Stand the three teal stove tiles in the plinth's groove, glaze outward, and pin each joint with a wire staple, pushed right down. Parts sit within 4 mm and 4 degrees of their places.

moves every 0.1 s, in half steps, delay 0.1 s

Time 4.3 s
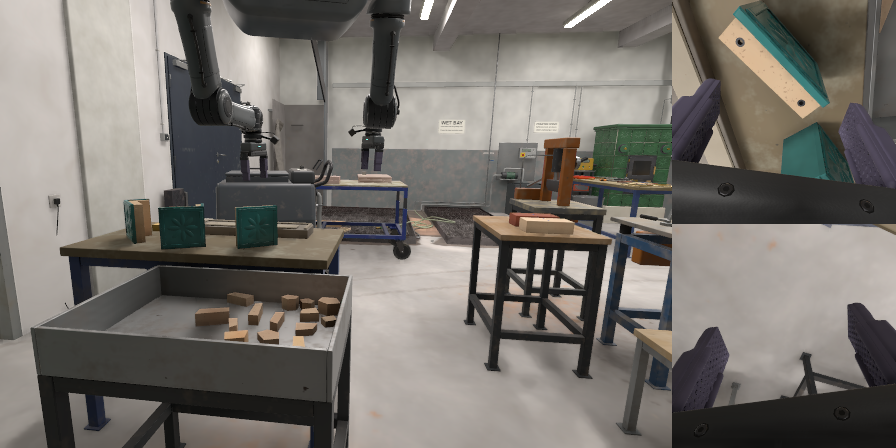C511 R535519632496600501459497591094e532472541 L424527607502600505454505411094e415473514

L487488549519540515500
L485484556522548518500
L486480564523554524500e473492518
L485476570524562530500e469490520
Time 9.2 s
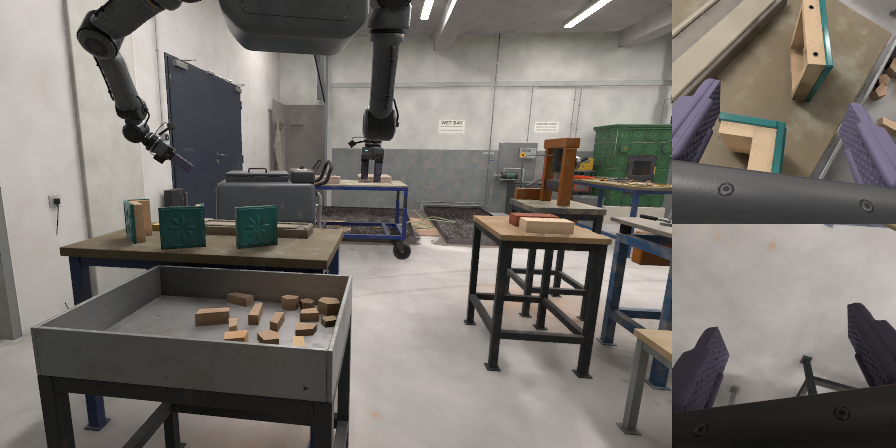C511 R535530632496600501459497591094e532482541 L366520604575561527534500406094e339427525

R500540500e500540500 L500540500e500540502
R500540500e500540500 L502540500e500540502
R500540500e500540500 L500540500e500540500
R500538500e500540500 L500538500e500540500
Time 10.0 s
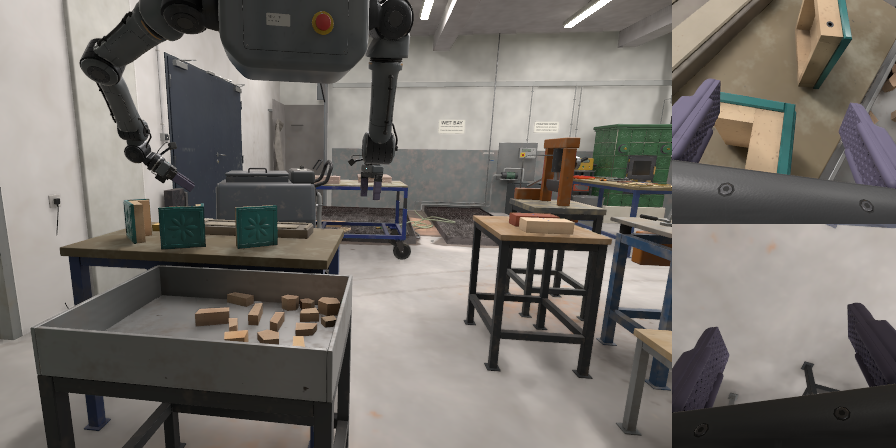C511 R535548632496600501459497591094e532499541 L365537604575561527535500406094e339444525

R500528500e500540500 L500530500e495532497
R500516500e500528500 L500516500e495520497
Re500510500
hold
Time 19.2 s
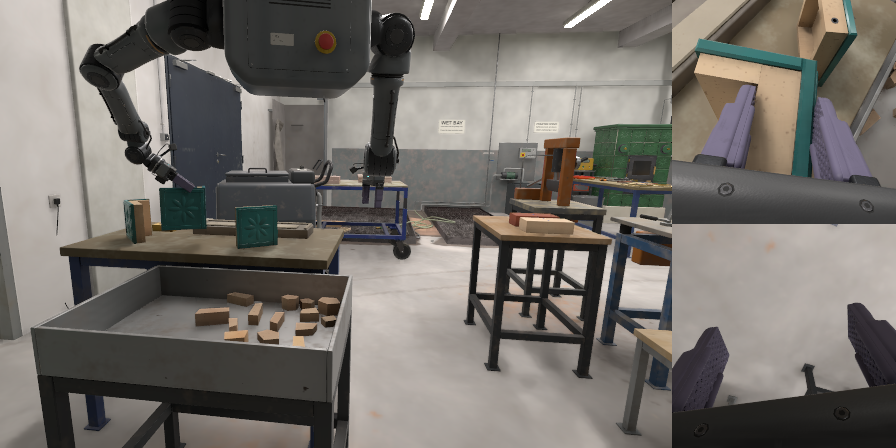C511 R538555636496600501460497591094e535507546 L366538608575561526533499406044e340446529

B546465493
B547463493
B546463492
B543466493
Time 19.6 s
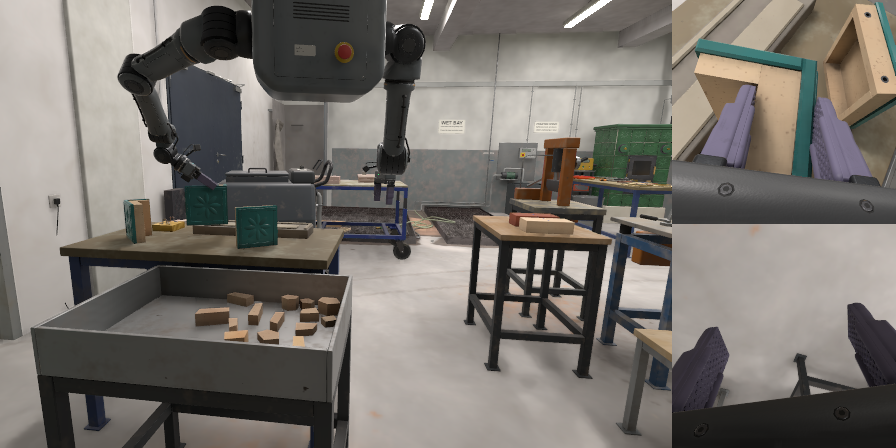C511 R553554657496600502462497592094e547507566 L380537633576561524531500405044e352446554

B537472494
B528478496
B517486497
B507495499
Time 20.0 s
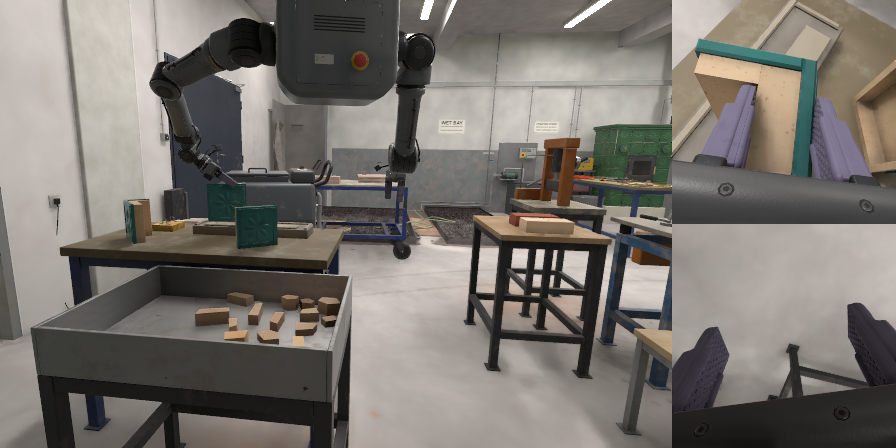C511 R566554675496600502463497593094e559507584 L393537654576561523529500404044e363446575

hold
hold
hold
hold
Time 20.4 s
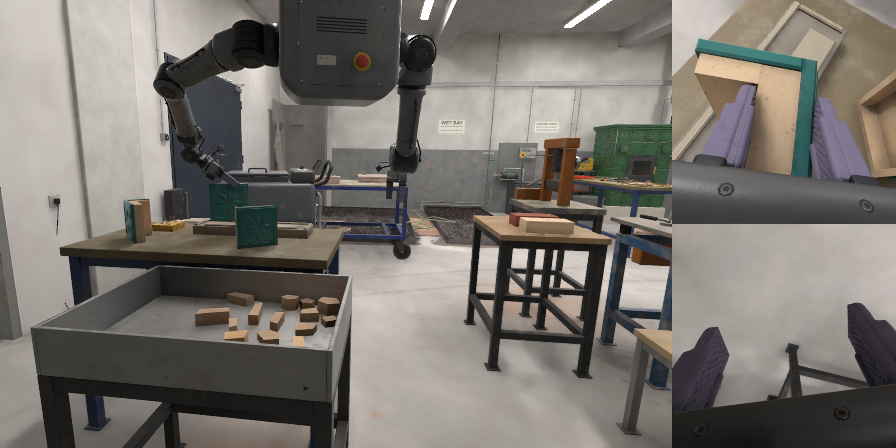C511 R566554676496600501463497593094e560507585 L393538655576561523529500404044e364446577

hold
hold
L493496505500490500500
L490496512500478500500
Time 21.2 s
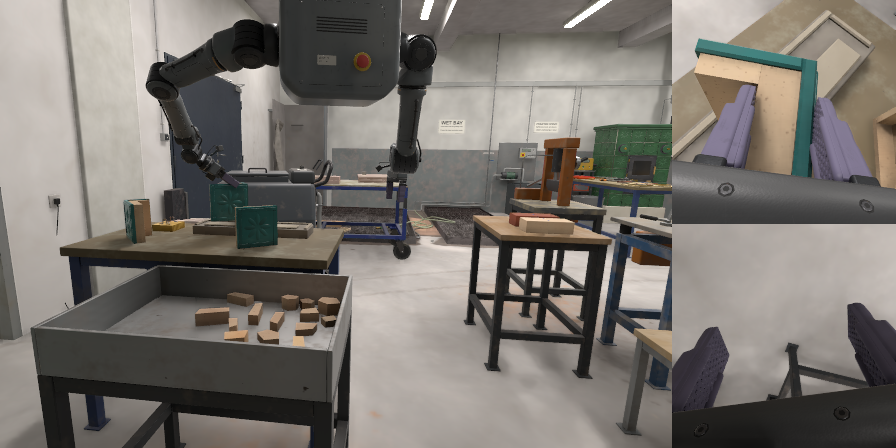C511 R567554676496600502464497593094e560507585 L392538658569561539549500413044e360448568

L484494520502462500500
L483494518502462500500
L481494516500462500500
L481492516500462500500
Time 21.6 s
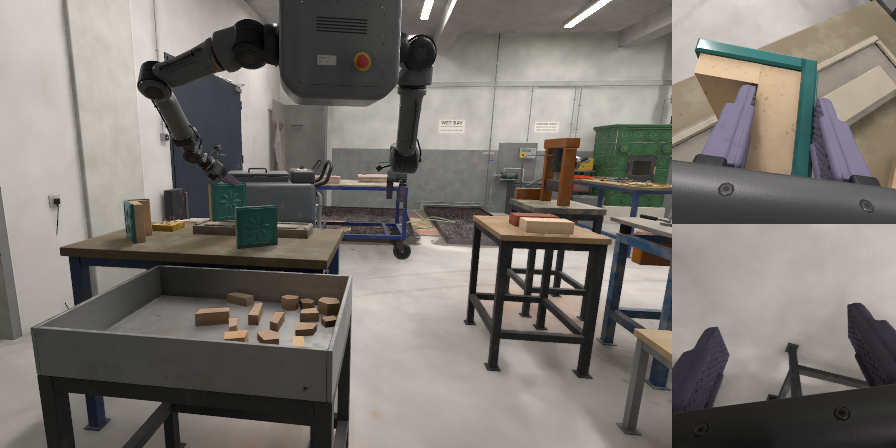C511 R567554676496600502464497593094e560507585 L388538662555561557572500431044e358449560

L481492518502462498500
L481494516502464498500
L483496516500464500500
L481494516500462500500
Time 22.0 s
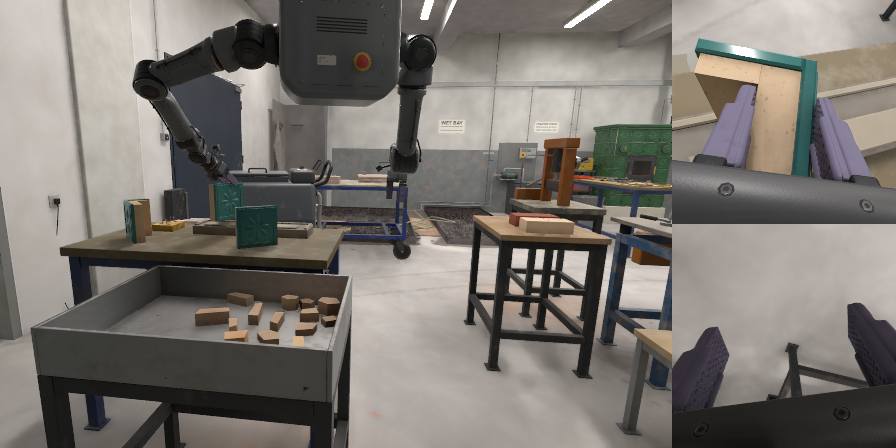C511 R567554676496600502464497593094e560507585 L384537666536561571589500454044e357449555

L480494514502462500500
L480494514502464500500
L482494514502464500500
L482494514502462500500
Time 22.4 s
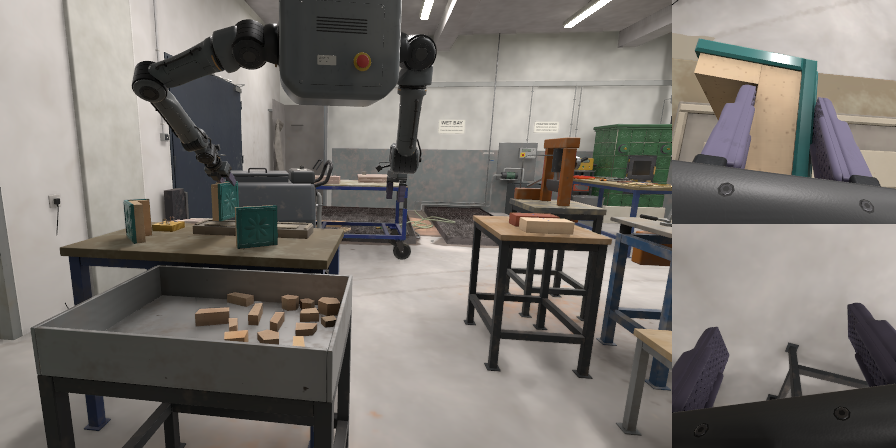C511 R567554676496600502464497593094e560507585 L380537669514561578598500482044e357451554

L482496512500462500500
L480496512500464500500
L482496512502464500500
L482496512502464500500
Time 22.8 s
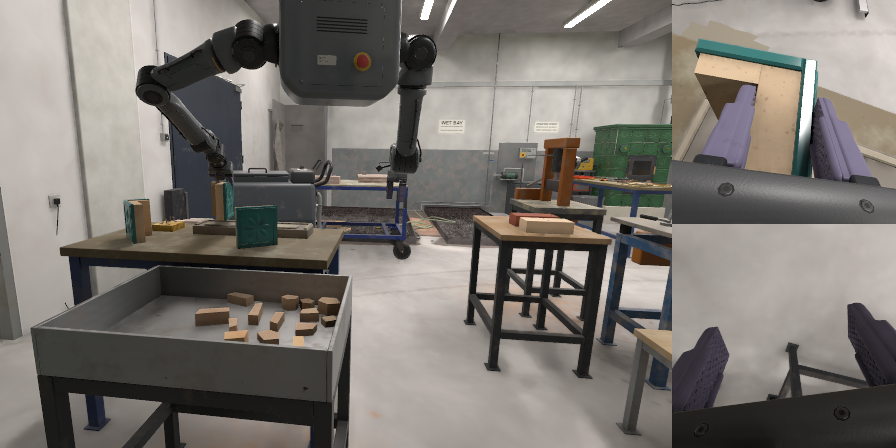C511 R567554676496600502464497593094e560507585 L376537672491561579599500511044e359454557

L484496511500464498500e511512526
L482496510500462500500
L482496510502462500500
L481498508502462500500
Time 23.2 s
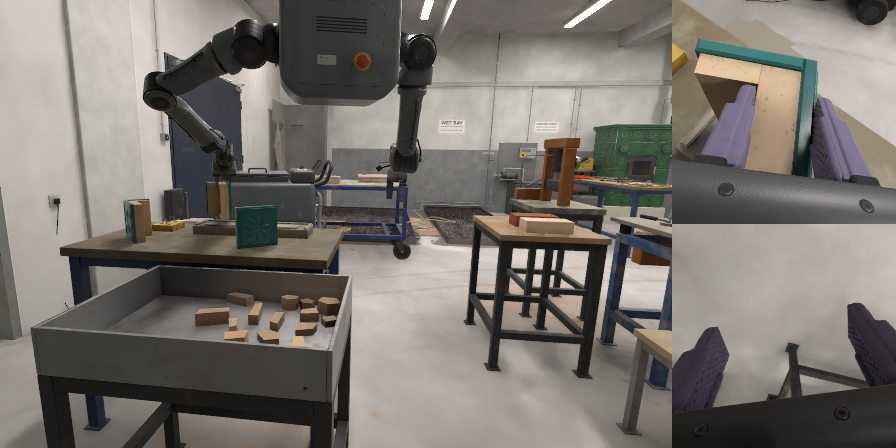C511 R567554676496600502464497593094e560507585 L373537674469561573592500539044e361457562

L482498510500464500500
L484498509500464500500
L483496507500462502500
L485498507500462502500
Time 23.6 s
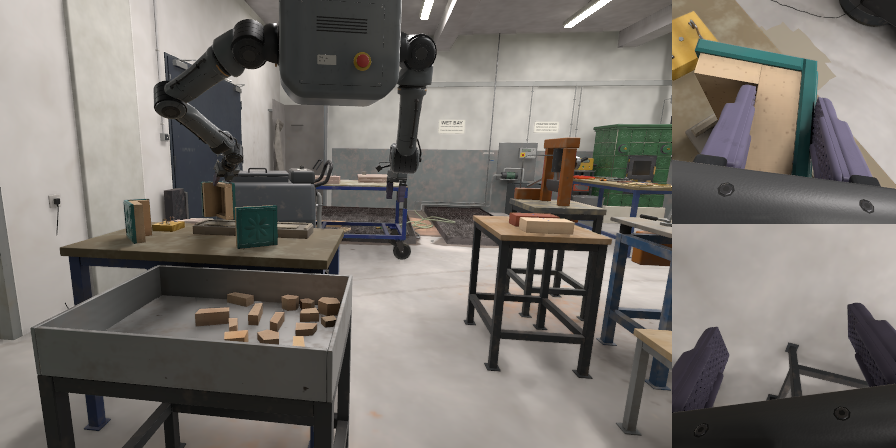C511 R567554676496600502464497593094e560507585 L369538676452561563579500561044e366463568

L485496507502464500500
L485496507502464500500
L483498507500462500500
L487498509500462500500
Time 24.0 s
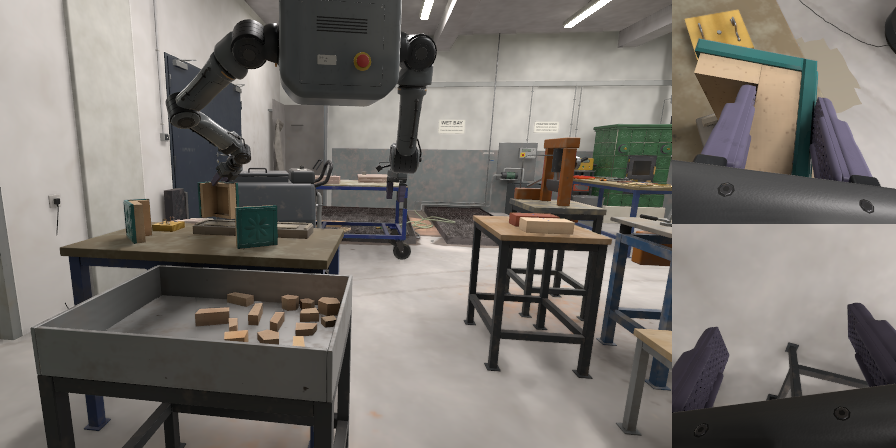C511 R567554676496600502464497593094e560507585 L365538677434561544555500583044e374470575

L487496507500462500500
L487496507500464502500
L487496507500466502500
L491498506500470500500
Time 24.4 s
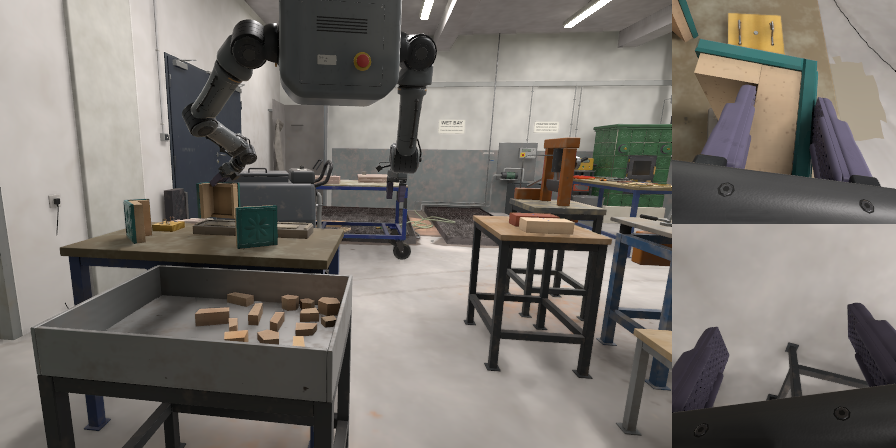C511 R567554676496600502464497593094e560507585 L363539678425561525532500595044e384476584

L495510503500478500500
L498518502500488500500
L498512500
hold
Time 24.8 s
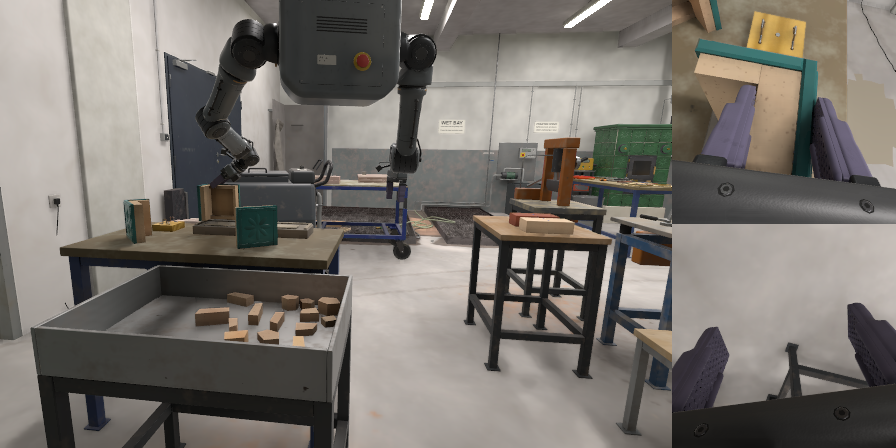C511 R567554676496600502464497593094e560507585 L361542679421561509511500599044e392477591

L498494502500500502500
hold
hold
L500502500498500502500
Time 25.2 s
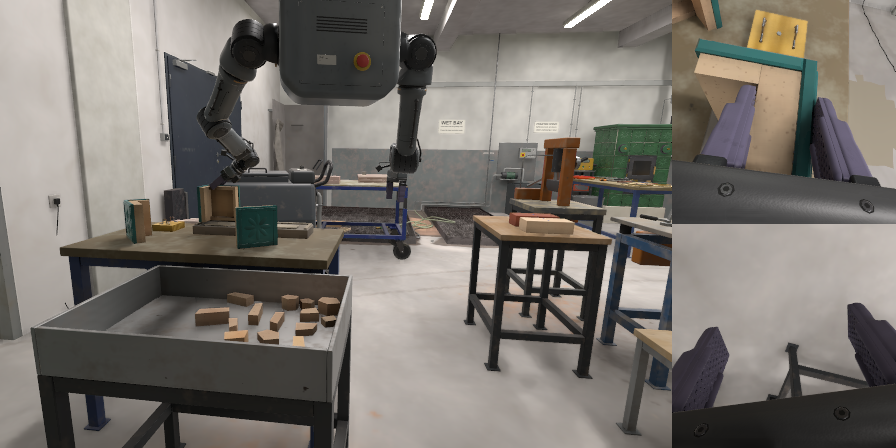C511 R567554676496600502464497593094e560507585 L361542679421561509511500599044e393477591

L500508500496500503500
L502508500
L500506502
L500508502
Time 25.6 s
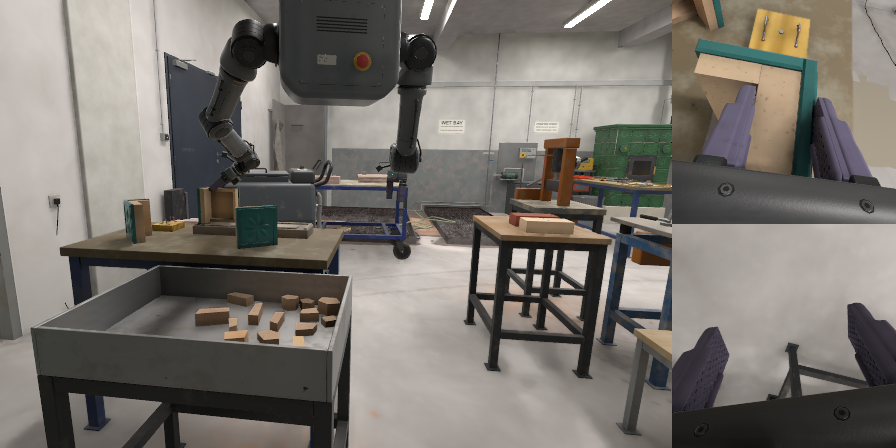C511 R567554676496600502464497593094e560507585 L361544679421560508511501599044e394477592

L500508502
hold
hold
hold
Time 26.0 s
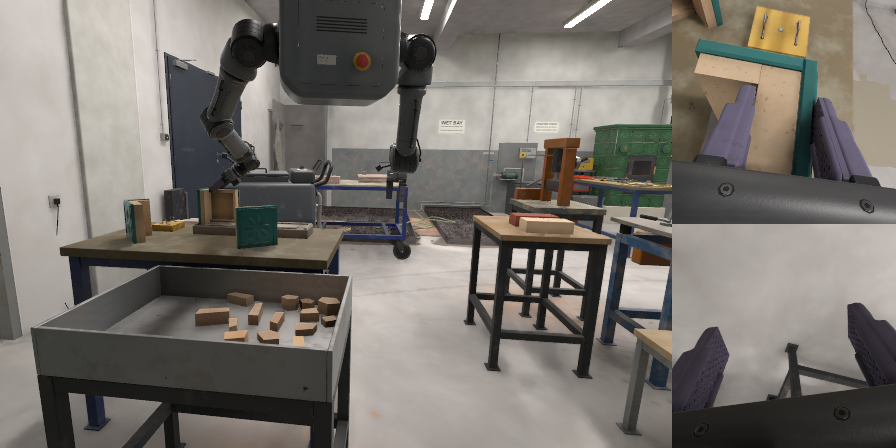C511 R567554676496600502464497593094e560507585 L361545679421560508511501599044e395477593

L500508498500500500524
hold
hold
hold
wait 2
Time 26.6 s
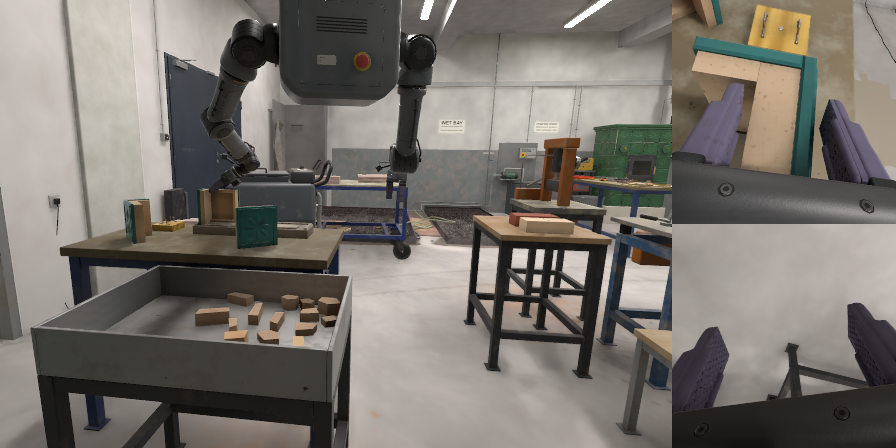C511 R567554676496600502464497593094e560507585 L361546679421560508511501599068e395477593

L500486500
L500462500
L505452495500508500500
L515456485500520500500
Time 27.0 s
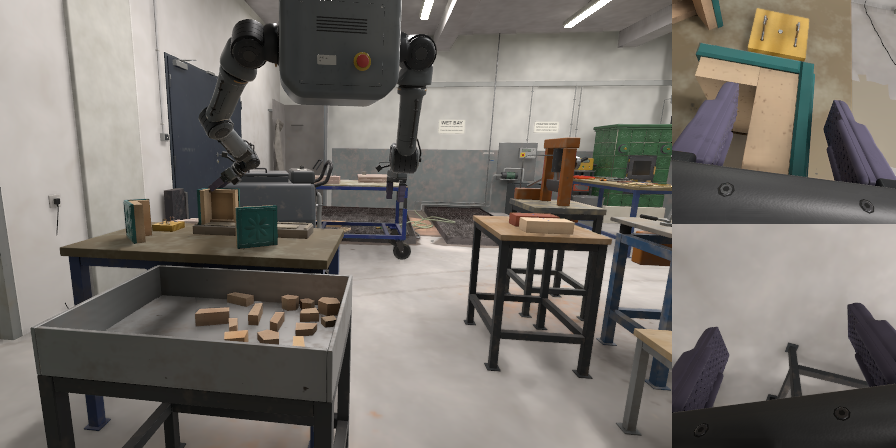C511 R567554676496600502464497593094e560507585 L361542679421560508511501599068e393477592

L524470475500530500500
L527488472500536500500
L531500471500538500504
L531502471500538500500
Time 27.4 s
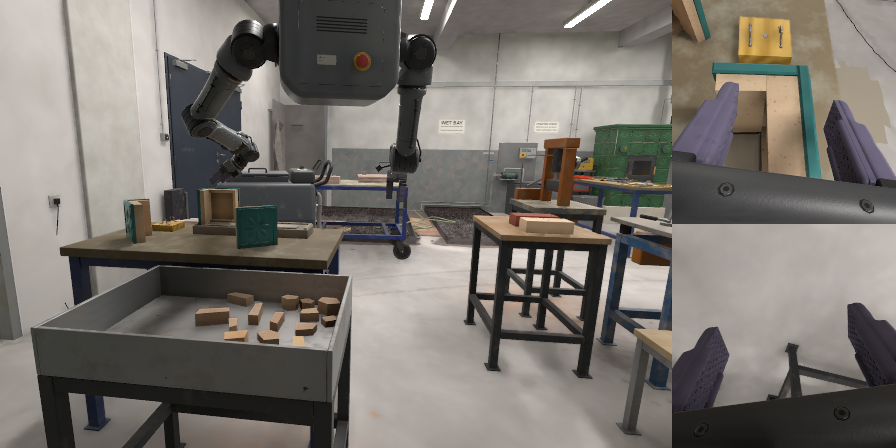C511 R567554676496600502464497593094e560507585 L365536675424560525532501595068e382477580

L533502471500538498500
L533500471500538498500
L533500471500538500500
L533502471500538500500
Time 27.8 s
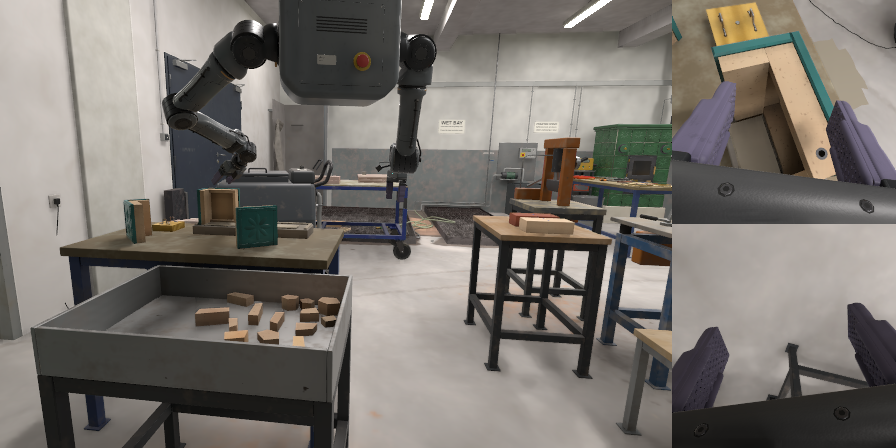C511 R567554676496600502464497593094e560507585 L373536668435561546558501582072e370469569

L533502471498538498500
L533502469498538498500
L535502469500538500500
L535502469502538500500
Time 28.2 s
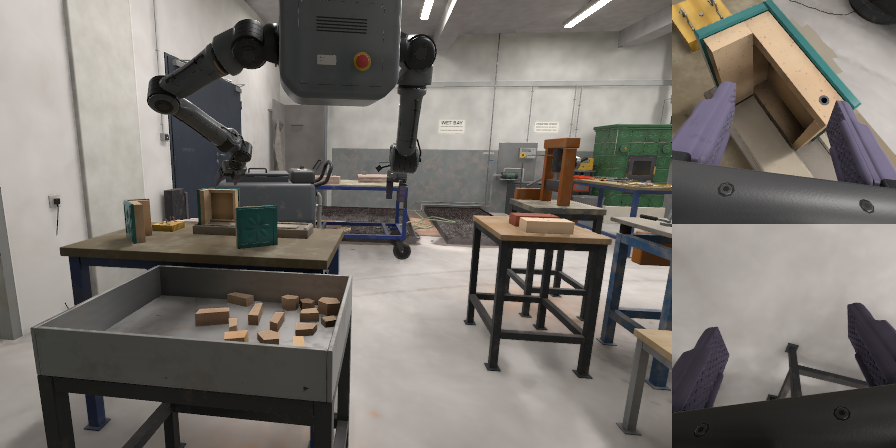C511 R567554676496600502464497593094e560507585 L380536661451561562579501562072e362458563

L535500469500538498500
L536500468500540500500
L536502468500540500500
L536504466500538500500
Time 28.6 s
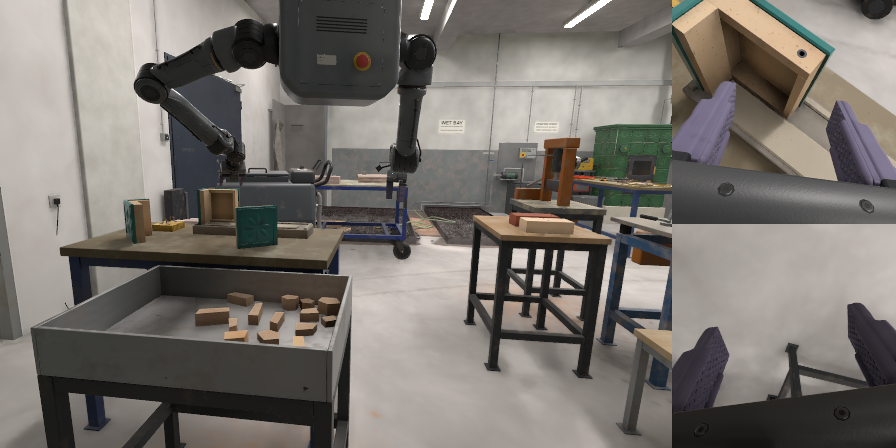C511 R567554676496600502464497593094e560507585 L388536654471561573593501536072e358451556

L536504466500538498500
L536506464500538498500
L536506464500538500500
L536506464500538500500
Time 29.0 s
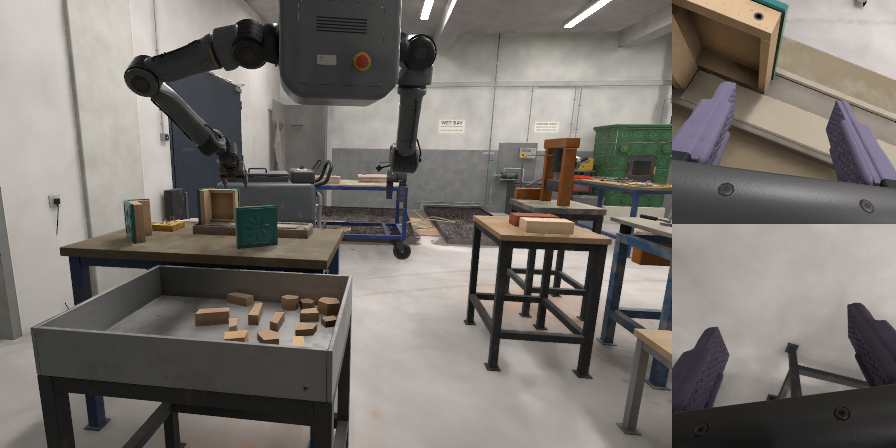C511 R567554676496600502464497593094e560507585 L395537648491562578599500511072e355447549

L538508464500538500500
L537508462500538500500
L537508462500540498500
L535508462500540498500
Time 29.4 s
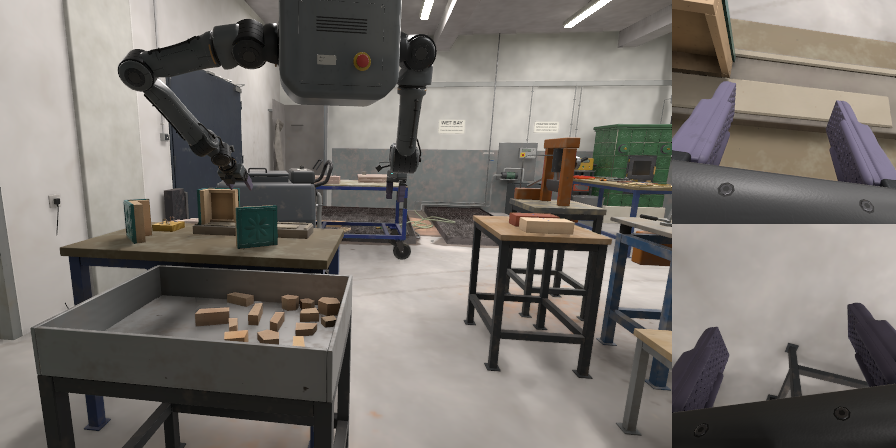C511 R567554676496600502464497593094e560507585 L404539638516562577598501479072e354444544

L535508462500538500500
L535508460500538500500
L537508460498538500500
L535508460498538500500
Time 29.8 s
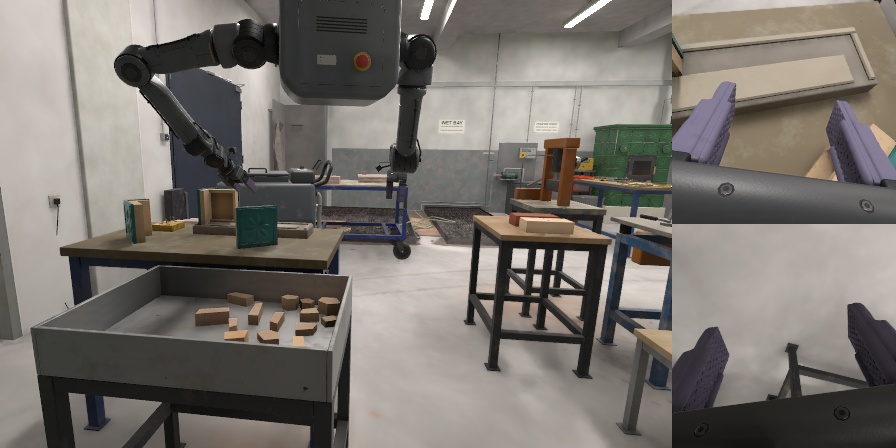C511 R567554676496600502464497593094e560507585 L412540629539562569587500451072e354442541

L535506460500538498500
L535508458500538498500
L533508459500538500500
L533506459500538500500
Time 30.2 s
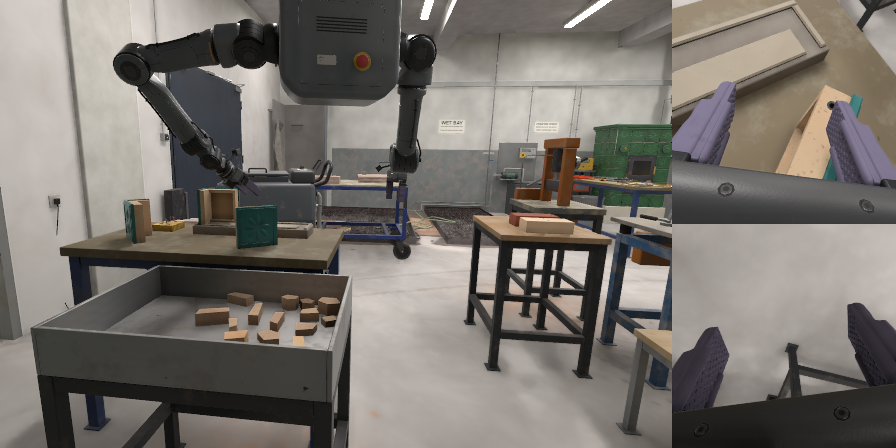C511 R567554676496600502464497593094e560507585 L419542620557562554569500428072e353441540

L529506464498534500500
L523506473498526500500
L515504483500516500500
hold
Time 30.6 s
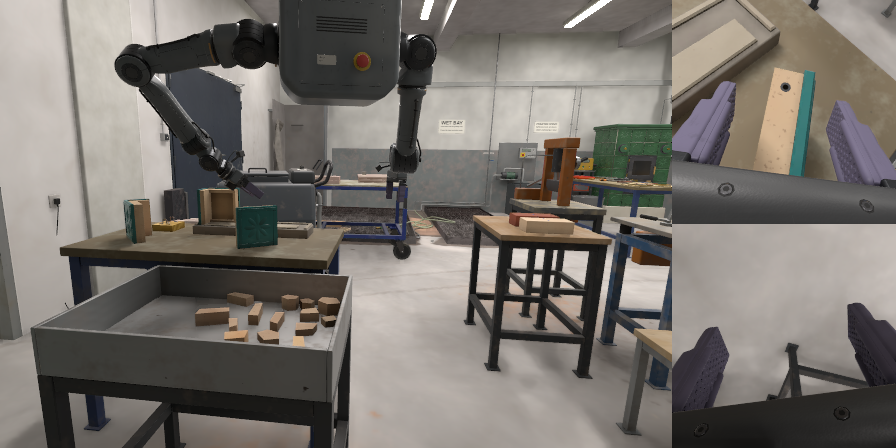C511 R567554676496600502464497593094e560507585 L425543613568562539549500413072e354442542

hold
hold
L500514500
L500530500
